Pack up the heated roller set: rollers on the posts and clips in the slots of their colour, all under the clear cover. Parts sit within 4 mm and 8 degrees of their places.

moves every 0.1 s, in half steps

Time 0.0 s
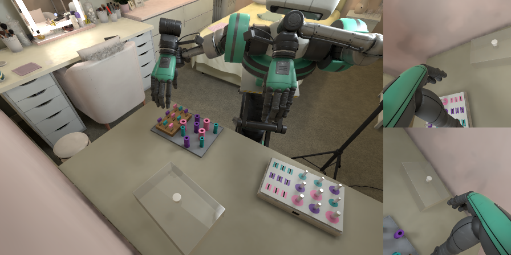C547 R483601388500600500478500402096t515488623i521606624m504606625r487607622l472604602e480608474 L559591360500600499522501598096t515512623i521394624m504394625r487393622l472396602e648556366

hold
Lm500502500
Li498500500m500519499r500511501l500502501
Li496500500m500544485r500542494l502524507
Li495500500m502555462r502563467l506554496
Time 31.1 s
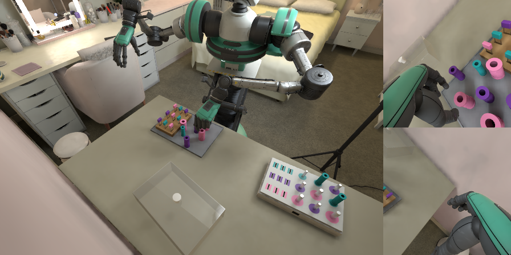C547 R431601459500600500458500409096t515488623i521606624m504606625r487607622l472604602e446608544 L514651396501600500575499566027t515483624i515424625m507456574r490460566l479461560e617600400

L488522508
hold
hold
L501498502500500500500
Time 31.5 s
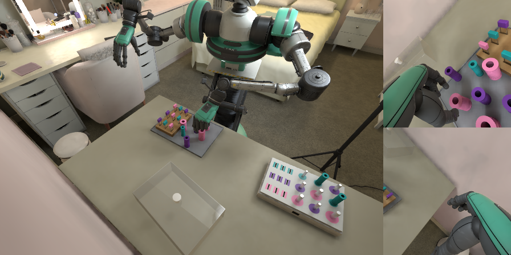C547 R431601459500600500458500409096t515488623i521606624m504606625r487607622l472604602e446608544 L512654397500600500576500565027t515483624i515424625m507456574r490460566l479461560e616601400

hold
L500500500
L499512498
L499526498
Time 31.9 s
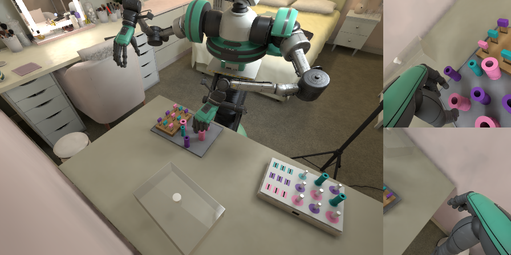C547 R431601459500600500458500409096t515488623i521606624m504606625r487607622l472604602e446608544 L512656397500600500576500565027t515483624i515424625m507456574r490460566l479461560e616602400

L500530500
L502526501
L501516502
hold
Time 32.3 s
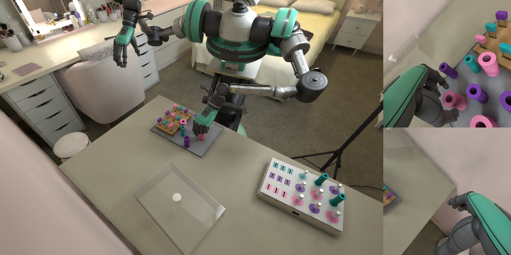C547 R431601459500600500458500409096t515488623i521606624m504606625r487607622l472604602e446608544 L512660397500600500576500565027t515483624i515424625m507456574r490460566l479461560e616604401

L500500500
hold
Lt500497500i500503500
Lt500495500i500505500
hold
Lt500496500i500505500
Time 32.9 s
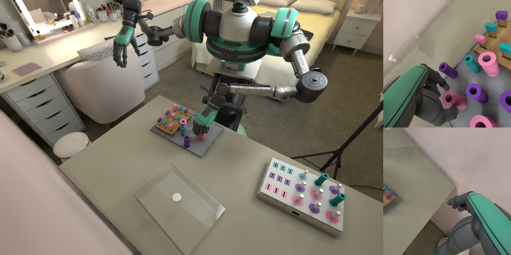C547 R431601459500600500458500409096t515488623i521606624m504606625r487607622l472604602e446608544 L512660397500600500576500565021t515479624i515428625m507456574r490460566l479461560e616604401

Lt500496500i500505500
Lt500496500i500505500
Lt500496500i500505500
Lt500498499i500503499
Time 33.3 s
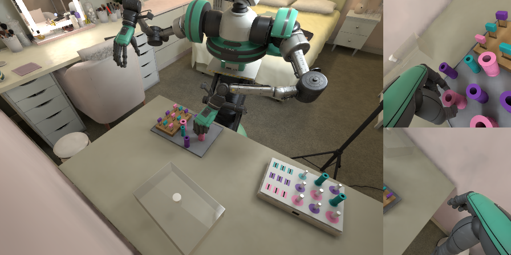C547 R431601459500600500458500409096t515488623i521606624m504606625r487607622l472604602e446608544 L512660397500600500576500565017t515476625i515432626m507456574r490460566l479461560e616604401

Lt501492498i501508498m500500498r500500498l500500498
Lt501487497i502513496m500500497r500500497
L502496499t501486497m500500497l501500497
L505476496t501486497i502514496m500500497r500500497e505482494
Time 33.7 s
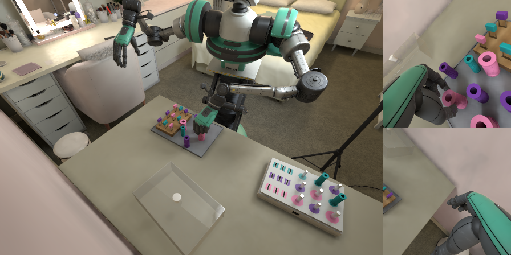C547 R431601459500600500458500409096t515488623i521606624m504606625r487607622l472604602e446608544 L512660397500600500576500565015t515475624i516433625m507456571r491460563l479461557e616604401

L513456488m500500497r500500497l501499497
L536456466500492500500m500500497
L559466447500482500500m500500497r499500497l500500498
L574474434500478500500m500500497l500500498
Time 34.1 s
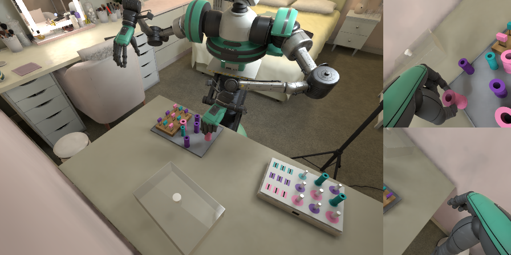C547 R431601459500600500458500409096t515488623i521606624m504606625r487607622l472604602e446608544 L520652390500600499572500570015t515475624i516433625m507456568r490460560l479460554e623599401

L580482431500478500500m500500497r500499497l500500498e567476514
L581484428500478500500e565474516
L583484428499478498500m500500497r500499498l500499498
L583484428499478498500
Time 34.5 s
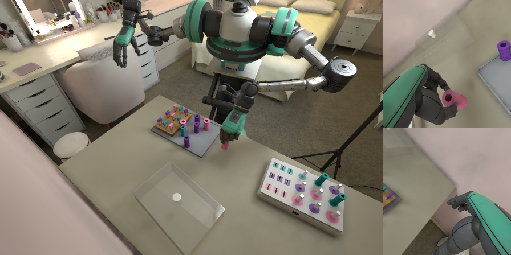C547 R431601459500600500458500409096t515488623i521606624m504606625r487607622l472604602e446608544 L537648375500600499559500580015t515475624i516433625m507456565r490459557l479460552e637594404

L581484428500478500500
L581484428500478500500m500499499r500499499l500499499
L583486428500478500500
L583484428500478500500e535478519
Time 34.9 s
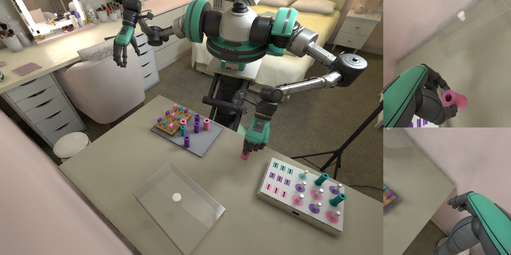C547 R431601459500600500458500409096t515488623i521606624m504606625r487607622l472604602e446608544 L558644357500600500543500590015t515475624i516433625m507455562r490458556l478458551e647591409

L581484428499478498500r499498499
L581484428499478498500
L581484428500480500500
L581484428500478500500
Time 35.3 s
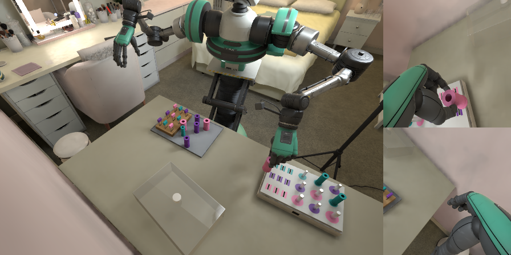C547 R431601459500600500458500409096t515488623i521606624m504606625r487607622l472604602e446608544 L575641341500600500528500596016t515475624i516433625m507455562r490457555l478458551e653588412

L581484428499478498500
L581484428499478498500
L583484428498478501500
L581484428498478501500
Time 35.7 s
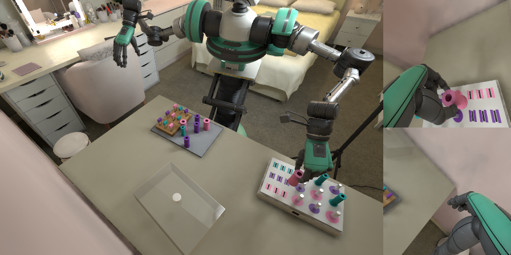C547 R431601459500600500458500409096t515488623i521606624m504606625r487607622l472604602e446608544 L593638325500600500512500599016t515475624i516433625m507455562r490457555l478458551e654587413

L581484428499478498500e489490491
L581482428499478498500
L581484428498478499500
L576490432498478501500
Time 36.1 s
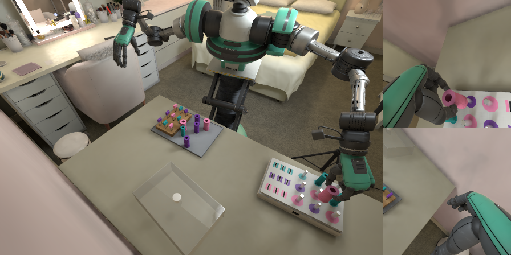C547 R431601459500600500458500409096t515488623i521606624m504606625r487607622l472604602e446608544 L609635311501600501497499600016t515475624i516433625m507455562r490457555l478458551e650586410

L567496438498480501500
L546512459498488499500
L523526479
L507520494
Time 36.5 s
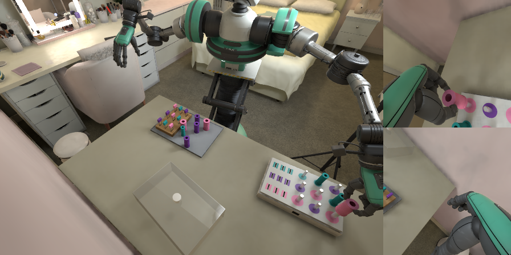C547 R431601459500600500458500409096t515488623i521606624m504606625r487607622l472604602e446608544 L620638301500600500488500599016t515475624i516433625m507455562r490457555l478458551e644587407

L500506500
hold
L500500500
hold
hold
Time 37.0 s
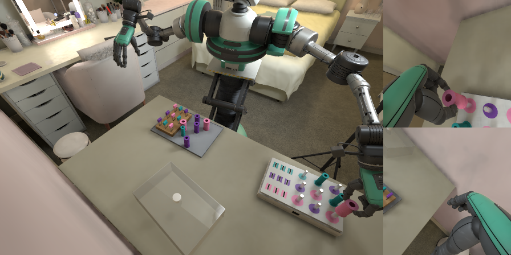C547 R431601459500600500458500409096t515488623i521606624m504606625r487607622l472604602e446608544 L620638301501600500488500599016t515475624i516433625m507455562r490457555l478458551e644588407

L499504502
L499508502501500498500
L502514501
L504518499
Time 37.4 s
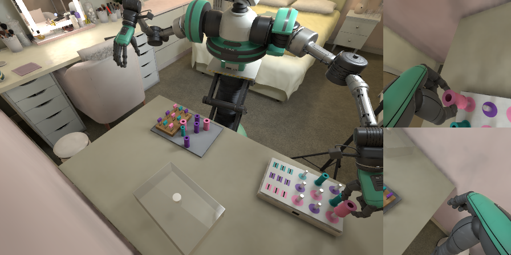C547 R431601459500600500458500409096t515488623i521606624m504606625r487607622l472604602e446608544 L620641302502600500488500599016t515475624i516433625m507455562r490457555l478458551e644588407

L502522499
L500526500
L500532500
L500536500
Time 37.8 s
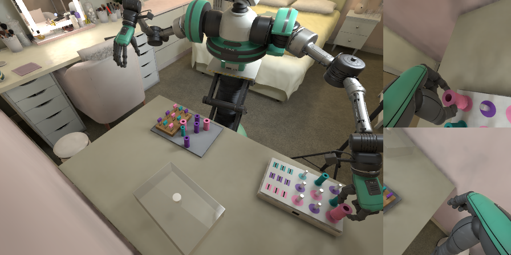C547 R431601459500600500458500409096t515488623i521606624m504606625r487607622l472604602e446608544 L620647301502600500488500599016t515475624i516434625m507455562r490457555l478458551e643591406

L500534500
L500526500
L500514500
hold
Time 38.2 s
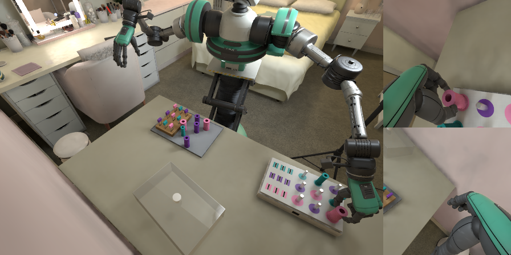C547 R431601459500600500458500409096t515488623i521606624m504606625r487607622l472604602e446608544 L620652301502600500488500599015t515475624i516434625m507455562r490457555l478458551e642593406

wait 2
L500500500t500493499i500507499
L500498500t500499500i500500501
Lt500501500i500499500
L500496500t500502500i501499500
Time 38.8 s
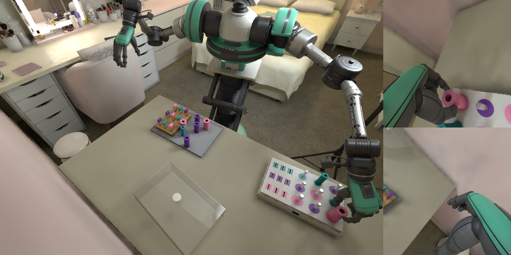C547 R431601459500600500458500409096t515488623i521606624m504606625r487607622l472604602e446608544 L620652301502600500488500599018t515476624i515432626m507455562r490457555l478458551e642593406

L499476502t500502500i500498499e506484500
L493458506t500503500i500498500
L474458518500506500500t500503500i500496500
L449470534500512500500i500496500m500501505r500502504l500502504
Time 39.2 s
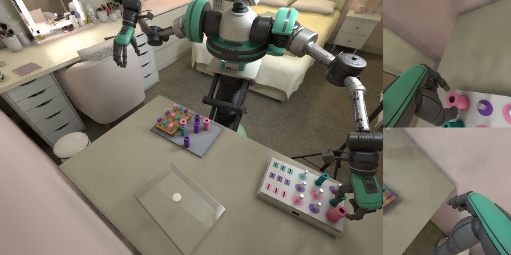C547 R431601459500600500458500409096t515488623i521606624m504606625r487607622l472604602e446608544 L617645303502600500490500599022t515479624i515429625m507455562r490457555l478458551e645589407

L429486548500516500500m500502507l500501503
L416498556500520500500m500502508r500502507l501502506
L411504560502520501500m499500506r500500504
L411504560502520501500i499499500m499499505r500500502l500500503
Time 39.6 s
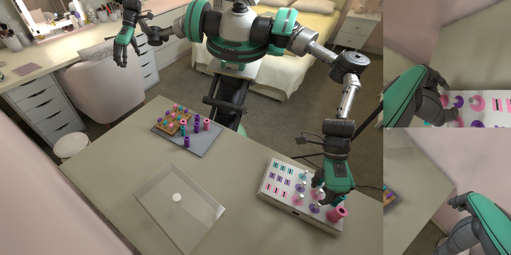C547 R431601459500600500458500409096t515488623i521606624m504606625r487607622l472604602e446608544 L600643315502600500503500600023t515480624i515427625m507457571r490459562l478461556e649589410

L412506561502522501500r500500502l500500502e502498501
L411506560501522502500i500499500m500500502r500500502e497496497
L411504560501520502500
L411504560500520500500r500500502l501500501
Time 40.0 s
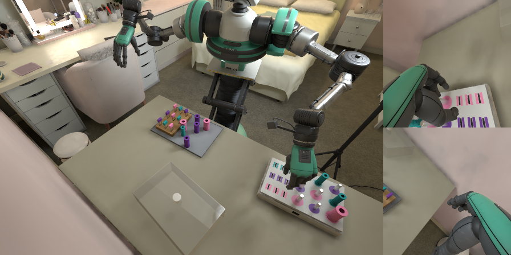C547 R431601459500600500458500409096t515488623i521606624m504606625r487607622l472604602e446608544 L581645328501600500519500598024t515480624i515425625m506457574r490459564l478461558e648589409

L411504560500520500500l501500501
L409504560502520501500
L411504560502522501500r500501501
L411506560500522500500e468504482
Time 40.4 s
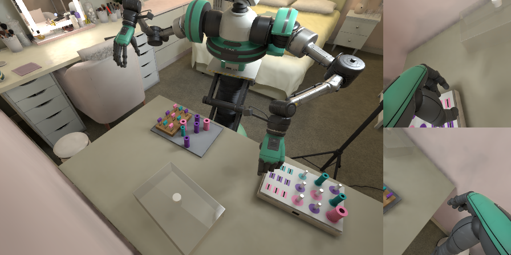C547 R431601459500600500458500409096t515488623i521606624m504606625r487607622l472604602e446608544 L564646339501600500532500595024t515481624i515425625m506457574r490459565l479461559e644592407

L411504560500520500500
L411504560500520500500
L411504560501520502500
L411504560501522502500
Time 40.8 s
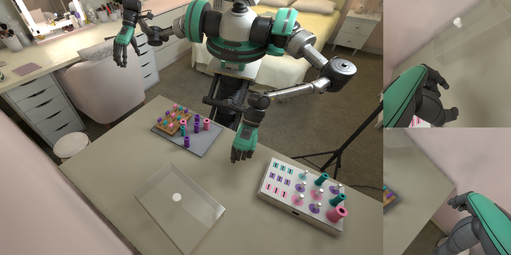C547 R431601459500600500458500409096t515488623i521606624m504606625r487607622l472604602e446608544 L542647354501600499548500588024t515481624i515425625m506457574r490460566l479461559e635594403

L411504560500522500500e445506483
L411506560500520500500e441504484
L411504560501520502500e438508487
L411504560502520501500e436510490
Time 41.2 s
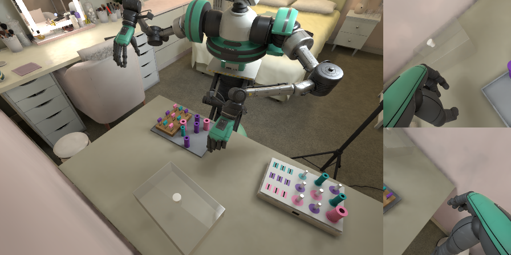C547 R431601459499600500458500409096t515488623i521606624m504606625r487607622l472604602e446608544 L522648367501600499561500579024t515481624i515425625m506457574r490460566l479461559e622595399

L411504560500520500500e431510491
L411504560500520500500e430510496
L415506558500522500500e431508500
L420510555501520502500e435508505
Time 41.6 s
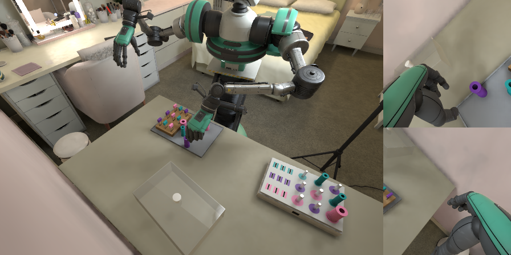C547 R431601459500600500458500409096t515488623i521606624m504606625r487607622l472604602e446608544 L503649380501600500573499568024t515481624i515425625m506457574r490460566l479461559e606597398

L443520540501514502500
L469528522
L488522510
hold
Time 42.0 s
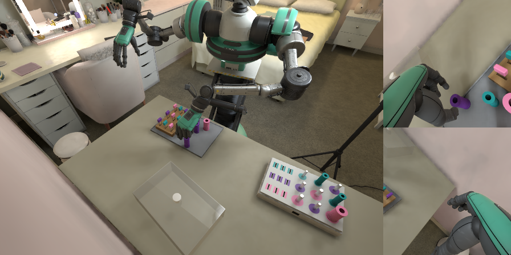C547 R431601459500600500458500409096t515488623i521606624m504606625r487607622l472604602e446608544 L494654386501600500577499564024t515481624i515425625m506457574r490460566l479461559e599600400

hold
hold
hold
L501512498
L501526498
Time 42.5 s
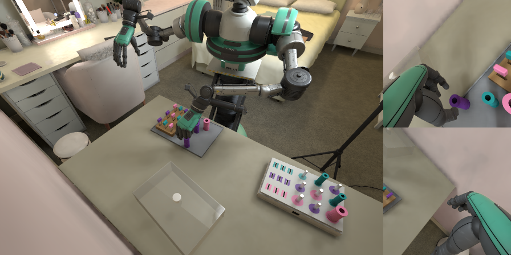C547 R431601459500600500458500409096t515488623i521606624m504606625r487607622l472604602e446608544 L494655386501600500577499564024t515481624i515425625m506457574r490460566l479461559e599601400

L499530498
L500526500
L501516502
hold
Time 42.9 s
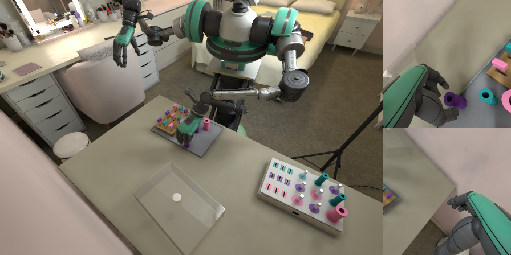C547 R431601459500600500458500409096t515488623i521606624m504606625r487607622l472604602e446608544 L494661386501600500577499564024t515481624i515425625m506457574r490460566l479461559e598603401

hold
hold
Lt500495500i500504500
hold
Lt500495500i500504500
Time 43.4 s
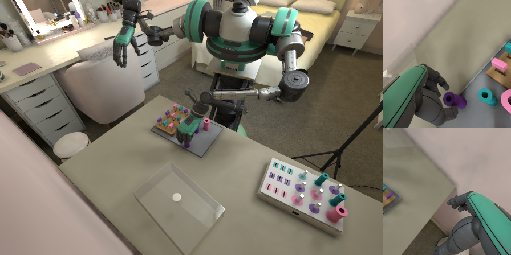C547 R431601459500600500458500409096t515488623i521606624m504606625r487607622l472604602e446608544 L494661386501600500577499564020t515477624i515428625m506457574r490460566l479461559e598603401

Lt500496500i500504500
Lt500496500i500504500
Lt500496500i500504500
Lt500496500i500504500
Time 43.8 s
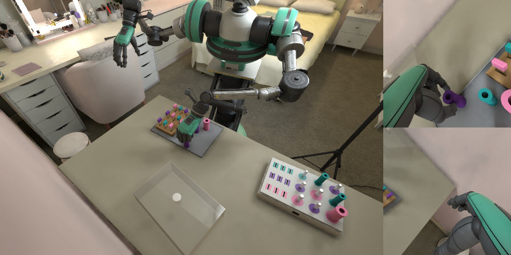C547 R431601459500600500458500409096t515488623i521606624m504606625r487607622l472604602e446608544 L494661386501600500577499564014t515473624i516431625m506457574r490460566l479461559e598603401

Lt500496500i500504500
Lt500498499i500502499
Lt500493498i500507498m500500499r500500498l500500499
Lt501488496i501512496m500500497r500500497l500500497
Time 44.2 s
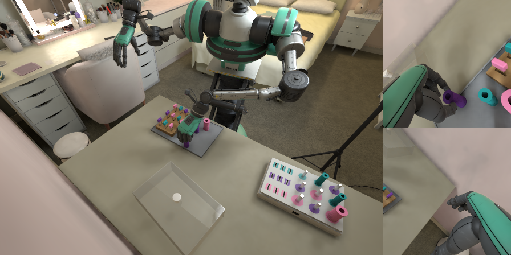C547 R431601459500600500458500409096t515488623i521606624m504606625r487607622l472604602e446608544 L494661386501600500577499564011t515471624i515433625m506457574r490460566l479461559e598603401

Lt501486496i501513496
L503488497m500500497r500500497l501499497
L507466496m500500497r500500497
L524454482500496500500m500500497l501499498
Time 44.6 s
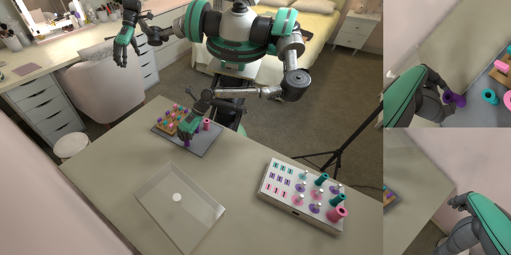C547 R431601459500600500458500409096t515488623i521606624m504606625r487607622l472604602e446608544 L495656385500600500577500564010t515470624i515434625m506456570r490460561l479460555e599602400

L550458464500488500500m500500497r500500497l500500498e545476489
L571470452500482500500e562478490
L584480444500480500500m500500497r500499497l500500498e570484496
L587484443500480500500e571486502
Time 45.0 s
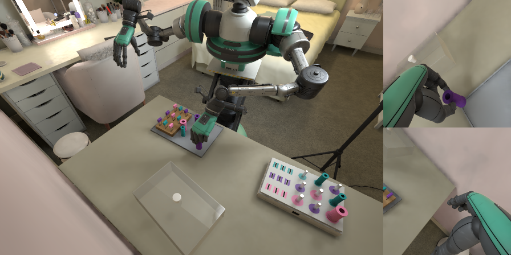C547 R431601459500600500458500409096t515488623i521606624m504606625r487607622l472604602e446608544 L511650374500600500568500574010t515470624i515434625m506456566r490460558l478460553e612598399

L587484441500480500500m500500497r500499498l500499498
L587484441499480498500
L587486443499480498500
L587484441500478500500m500499498r500499499l500499499
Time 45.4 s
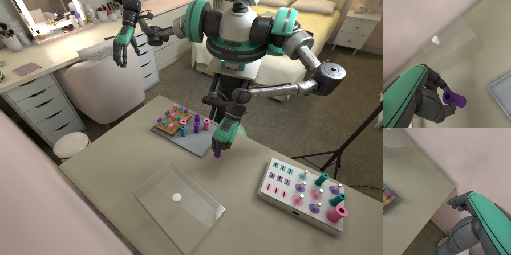C547 R431601459500600500458500409096t515488623i521606624m504606625r487607622l472604602e446608544 L530647361500600499556500583010t515470624i515434625m506456564r490459557l478459551e626595400

L587484441502478499500e554482513
L587484441502480499500e550480514
L587484441499480498500m500499500r499498499e546484516
L587484441499480498500e542486517
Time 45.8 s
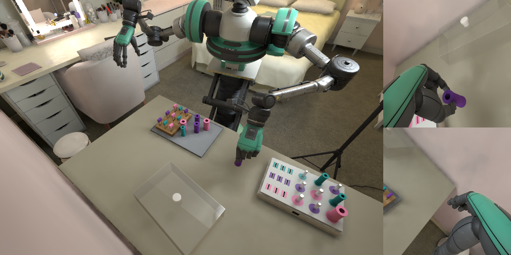C547 R431601459500600500458500409096t515488623i521606624m504606625r487607622l472604602e446608544 L549644349501600500542500591010t515470624i515434625m506455563r490457556l478458551e638592404

L587484441499478498500e539486518
L587482441500478500500
L589484442500480500500
L587486443499480498500
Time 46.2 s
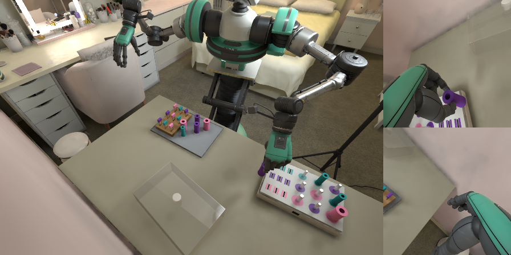C547 R431601459500600500458500409096t515488623i521606624m504606625r487607622l472604602e446608544 L569640336501600500527499596011t515470624i515434625m506455563r489457556l478458551e645589407

L587484441498480499500
L587484441500478500500
L587484441500478500500
L585484442499480498500e507488504
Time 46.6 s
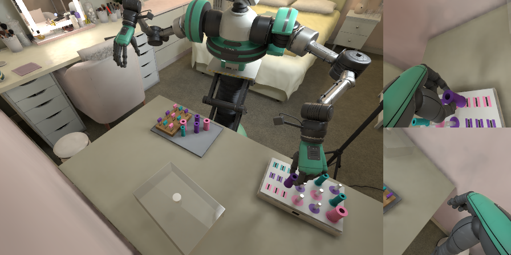C547 R431601459500600500458500409096t515488623i521606624m504606625r487607622l472604602e446608544 L588637323501600500511499599011t515470624i515434625m506455563r489457556l478458551e649588409

L587484441498480499500e504488501
L584486444498478501500e499494498
L578492448500480500500e493498496
L559504460499484498500
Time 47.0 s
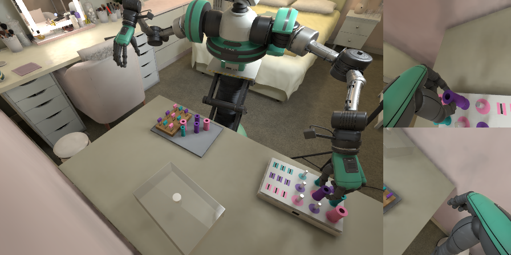C547 R431601459499600500458500409096t515488623i521606624m504606625r487607622l472604602e446608544 L605635311501600501496499600011t515470624i515434625m506455563r489457556l478458551e648586409

L535522477
L514526492
hold
L500502500
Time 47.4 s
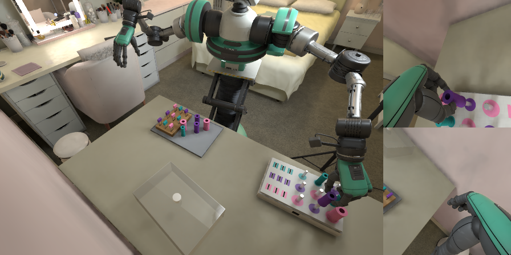C547 R431601459500600500458500409096t515488623i521606624m504606625r487607622l472604602e446608544 L608639309501600500494500600011t515470624i515434625m506455563r489457556l478458551e647588408

hold
hold
L497504505496500499500
L495508510491500498500
L496508507493500498500
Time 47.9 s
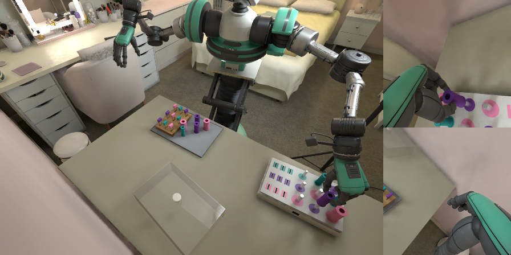C547 R431601459500600500458500409096t515488623i521606624m504606625r487607622l472604602e446608544 L608640310502600496494504600011t515470624i515434625m506455563r489457556l478458551e649588409

L499508502
L502508499
L501510498
L499518498
